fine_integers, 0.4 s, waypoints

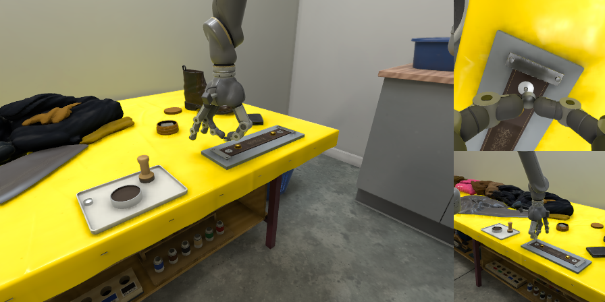R 571 -215 62, -1 0 -100, 100 -1 -1, 10, tips 0 -19 158, 30 101 174, 0 15 160, -30 101 174. Base. Camera 233 342 338, 46 -77 -44, -86 -51 -2
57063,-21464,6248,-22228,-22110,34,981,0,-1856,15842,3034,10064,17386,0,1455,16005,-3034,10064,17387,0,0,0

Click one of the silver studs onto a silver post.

56762,-22042,4105,-23104,-21229,-24,0,0,-1450,15646,3034,10101,17332,0,878,15735,-3034,10103,17330,12,0,-1
